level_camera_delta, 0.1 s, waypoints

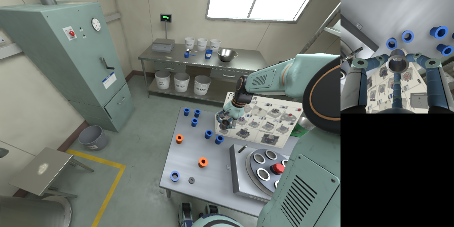R 314 516 385, 0 100 1, -3 -1 100, 45, tips 0 -30 146, 27 15 146, -27 15 146. Base. Camera 706, 0 75 66, 100 0 0

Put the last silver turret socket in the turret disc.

R570470430499500500486t500523490i471484484m529483485 B500500500
